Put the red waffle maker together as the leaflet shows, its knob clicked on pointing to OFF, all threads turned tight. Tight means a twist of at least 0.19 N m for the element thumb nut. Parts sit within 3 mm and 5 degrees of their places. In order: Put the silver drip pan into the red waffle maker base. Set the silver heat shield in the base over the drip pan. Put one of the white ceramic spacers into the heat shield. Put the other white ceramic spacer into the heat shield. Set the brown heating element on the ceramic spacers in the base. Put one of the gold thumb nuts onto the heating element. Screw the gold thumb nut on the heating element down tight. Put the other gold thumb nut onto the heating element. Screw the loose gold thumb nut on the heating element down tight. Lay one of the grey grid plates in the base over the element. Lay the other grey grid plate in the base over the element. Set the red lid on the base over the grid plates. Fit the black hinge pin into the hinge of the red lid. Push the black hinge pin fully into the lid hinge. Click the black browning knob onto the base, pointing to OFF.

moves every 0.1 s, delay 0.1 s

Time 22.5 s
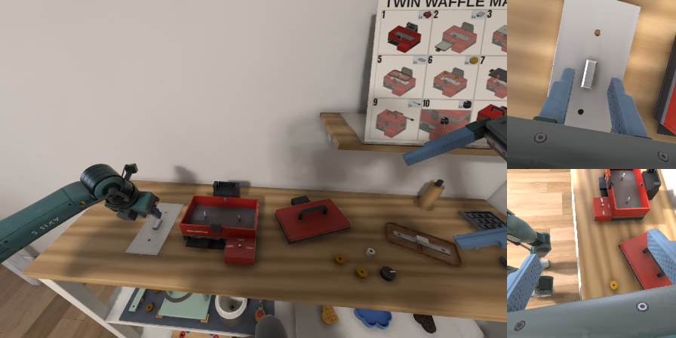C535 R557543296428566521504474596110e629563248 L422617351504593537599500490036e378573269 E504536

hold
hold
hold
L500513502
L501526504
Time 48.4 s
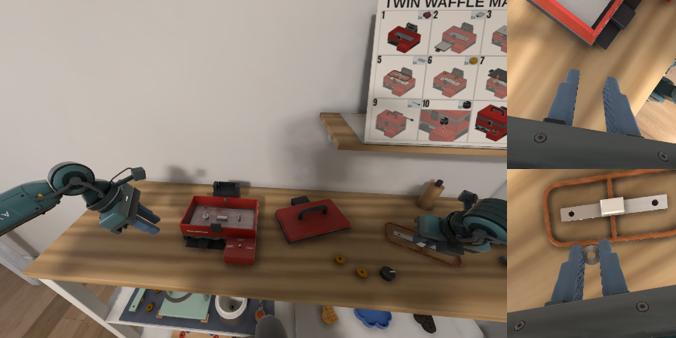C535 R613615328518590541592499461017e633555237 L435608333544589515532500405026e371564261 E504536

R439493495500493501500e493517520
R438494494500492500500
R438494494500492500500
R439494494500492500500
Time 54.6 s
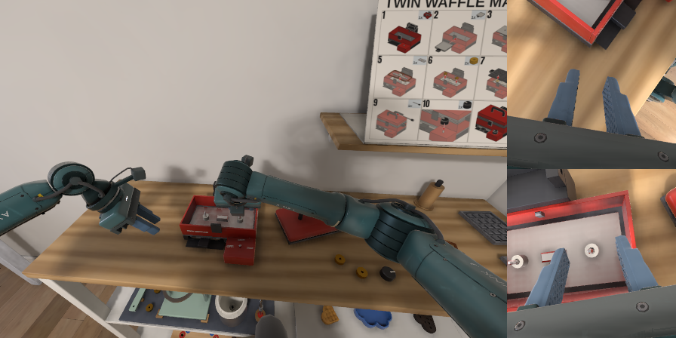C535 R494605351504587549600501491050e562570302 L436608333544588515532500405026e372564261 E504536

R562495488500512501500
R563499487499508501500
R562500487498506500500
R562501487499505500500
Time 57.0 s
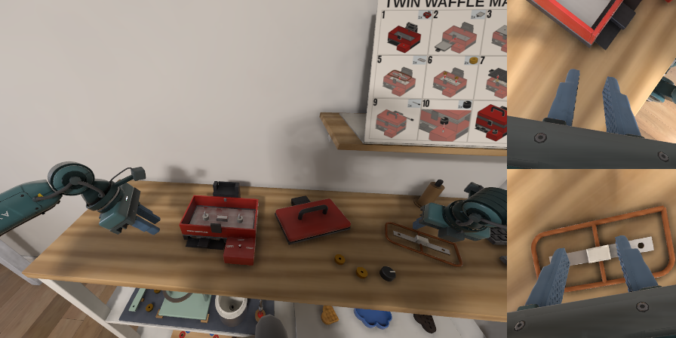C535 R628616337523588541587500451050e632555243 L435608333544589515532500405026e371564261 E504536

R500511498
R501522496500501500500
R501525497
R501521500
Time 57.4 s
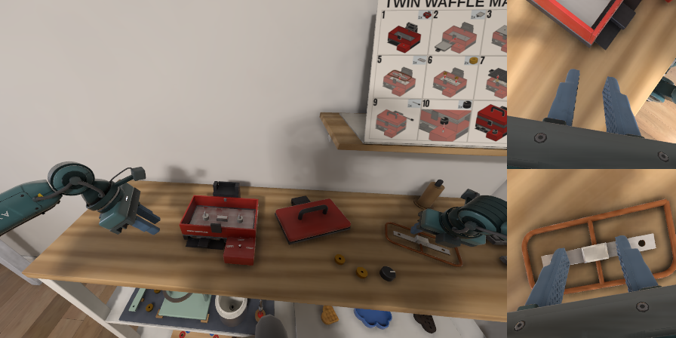C535 R628623336523588541587500450050e632556243 L435608333544589515532500405026e371564261 E504536

R501512502
R500504501
hold
hold
R500499500500500500460
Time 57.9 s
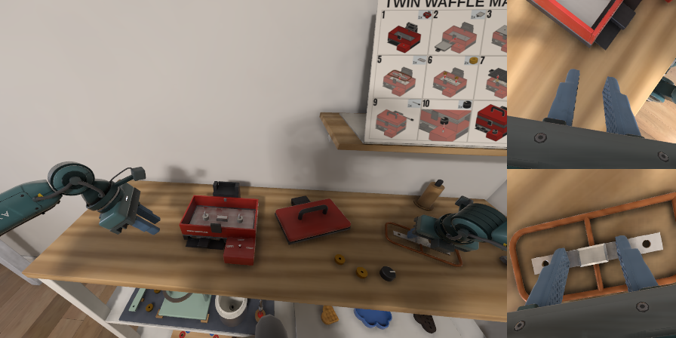C535 R629627337523588541587500451050e631558244 L435608333544589515532500405026e371564261 E504536

R500499500500500500460
R500500500500500500460
R500500500500500500461
hold
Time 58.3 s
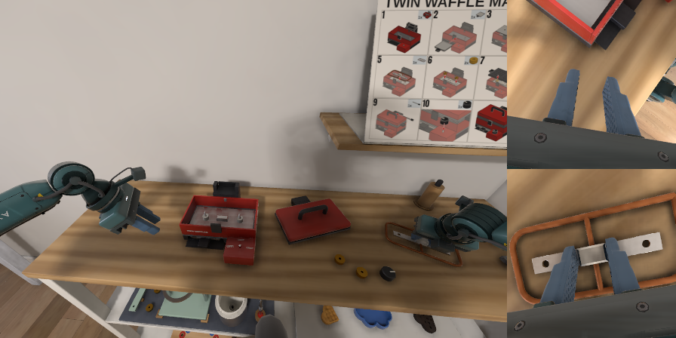C535 R629627337523588541587500451028e631558244 L435608333544589515532500405026e371564261 E504536

hold
R498493500
R494480498
R482473494
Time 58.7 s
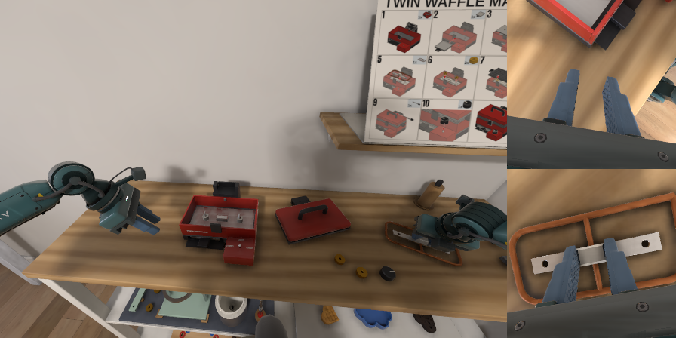C535 R628625337523588541587500451027e631557244 L435608333544589515532500405026e371564261 E504536

R463476488
R450481484499499500500
R446484483e499499507
R445486484500499500500
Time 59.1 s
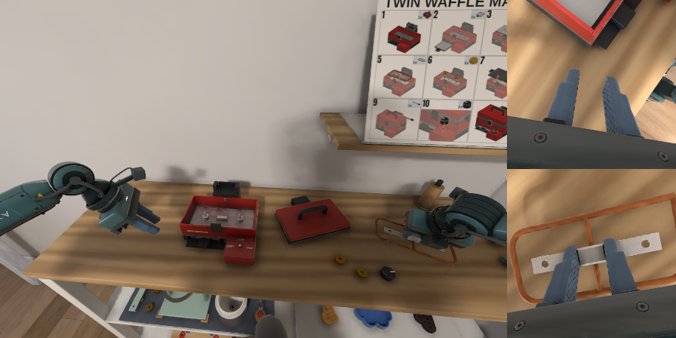C535 R611615331523588541587500451027e632555243 L435608333544589515532500405026e371564261 E504536

R444486485500498500500
R443487488499496501500
R443488491499495501500
R442489494499494500500
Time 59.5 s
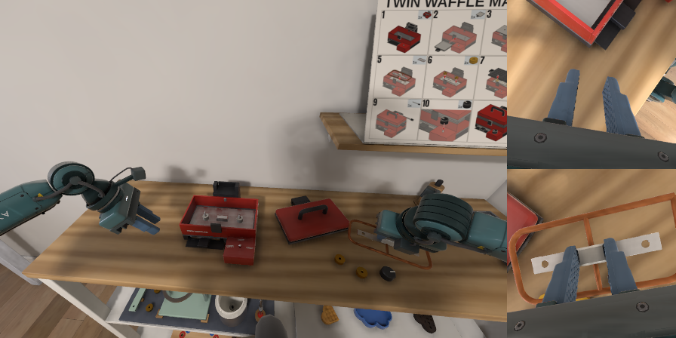C535 R586609326521589541589500455027e630558250 L435608333544589515532500405026e371564261 E504536

R442489497500493500500
R442490499500493500500e473515543
R441491502500492500500e468512545
R441492505500490500500
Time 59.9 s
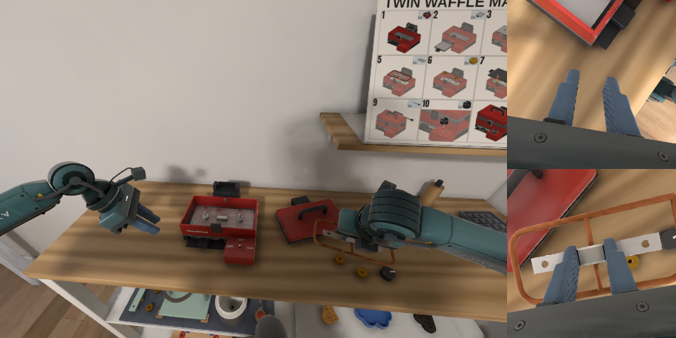C535 R560605325517589543593499464027e620566267 L435608333544589515532500405026e371564261 E504536

R441494506499490501500e461504542
R442494509500491501500e459495541
R442495511500492500500e458485540
R443496514500493500500e455486535
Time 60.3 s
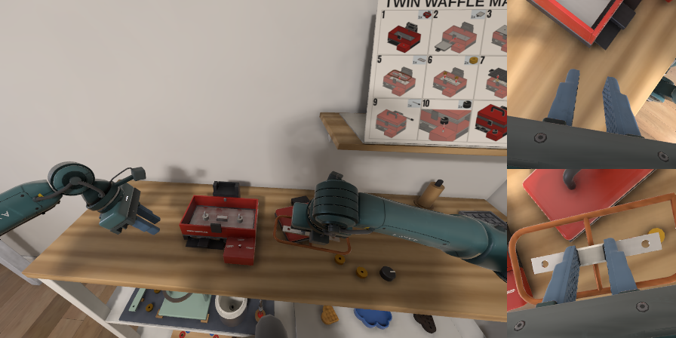C535 R534602329511589545597499478027e603568287 L435608333544589515532500405026e371564261 E504536

R444497517501494500500e452493528
R444498519501494501500
R445499522501495501500
R446500525
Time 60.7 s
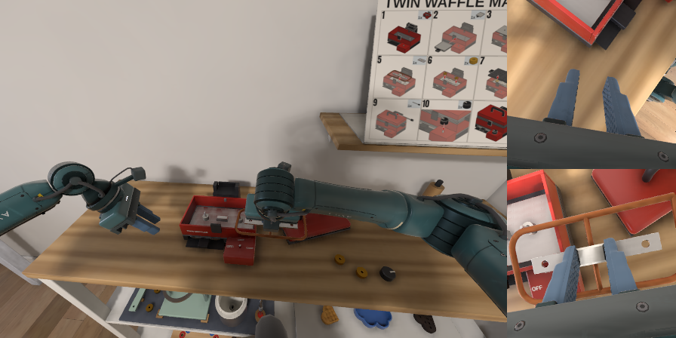C535 R509601337507589546599499486027e582564300 L435608333544589515532500405026e371564261 E504536

R447500527500498500500
R449502528
R450504528501499501500
R459509524
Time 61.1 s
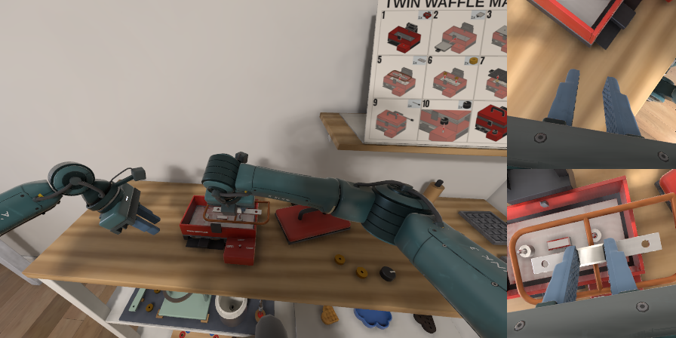C535 R487602348506589545599499489027e558561305 L435608333544589515532500405026e371564261 E504536

R475517515
R489518507
hold
R500502501
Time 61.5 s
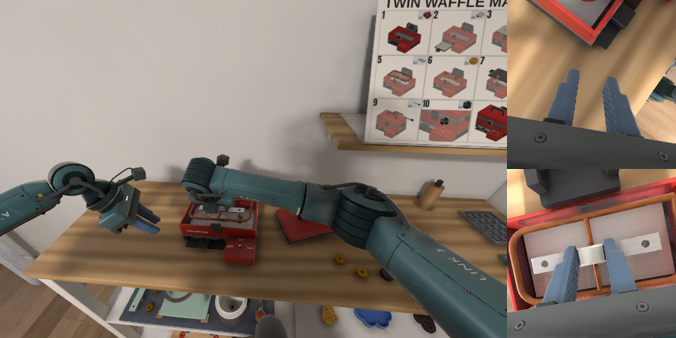C535 R477608354506589546599499489027e544562304 L435608333544589515532500405026e371564261 E504536

hold
hold
R501501500
R501504500
R500505499
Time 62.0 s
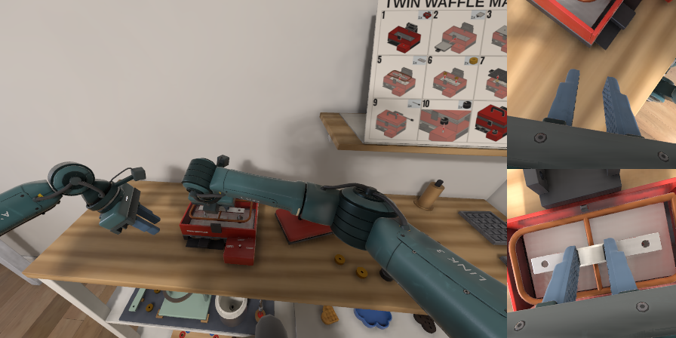C535 R477608354505589546599500489027e544562304 L435608333544589515532500405026e371564261 E504536

R500505499501499500500
R500505500
R500506500
R500506500
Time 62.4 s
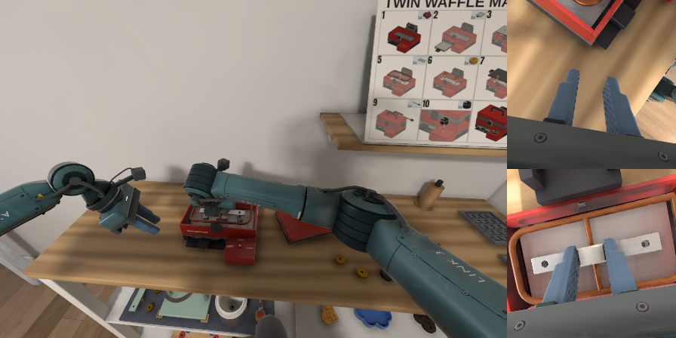C535 R477611354505588547599500490027e545564304 L435608333544589515532500405026e371564261 E504536

R500505500
R500505500
R500505500
R500506499
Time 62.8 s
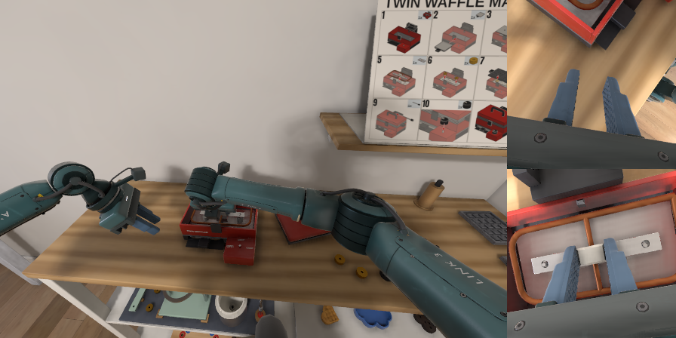C535 R477613354505588547599500490027e545565303 L435608333544589515532500405026e371564261 E504536

R500506499
R500505500
R500505501
R500504500
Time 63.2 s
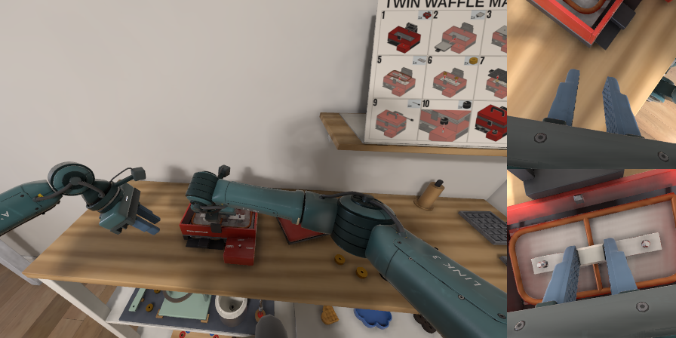C535 R477616354505588547599500490027e545566303 L435608333544589515532500405026e371564261 E504536

R500500500
hold
hold
hold
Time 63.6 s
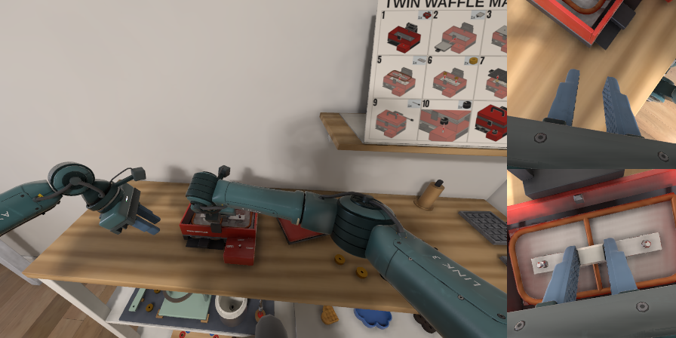C535 R477616354505588547599500490027e545566303 L435608333544589515532500405026e371564261 E504536

hold
hold
R500500500500500500513 L500500500500500500522
hold
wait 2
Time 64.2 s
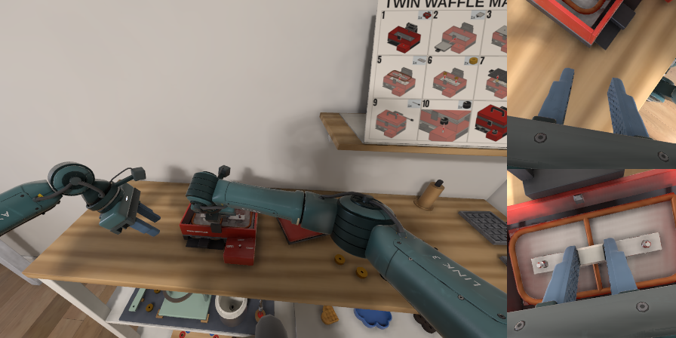C535 R477616354505588547599500490027e545566303 L435608333544589515532500405041e371564261 E504536

hold
hold
hold
hold
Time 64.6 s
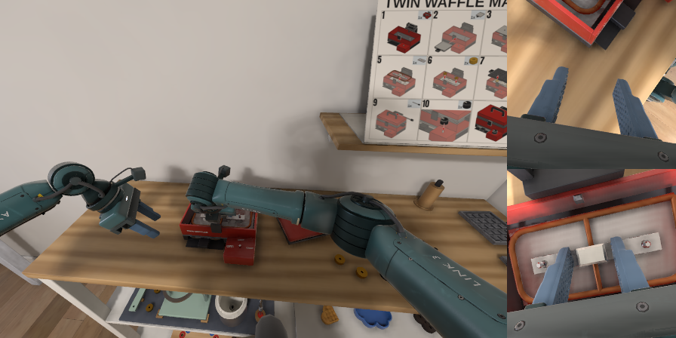C535 R477616354505588547599500490040e545566303 L435608333544589515532500405048e371564261 E504536

R500498500 L502500499
R500485498 L513498492
R504473496500501501500 L526496483
R525479497500504503500 L539494475
R547493499500506504500 L548493470500501500500
